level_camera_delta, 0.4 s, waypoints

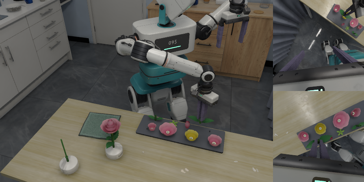R 288 861 926, 1 100 -1, -60 1 80, 10. L 467 596 1208, 0 100 0, -94 0 -35, 128. Base. Camera 994, -2 59 80, 100 4 0

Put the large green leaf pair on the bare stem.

R374427463501493501497 L500500500500500500500 B500500500
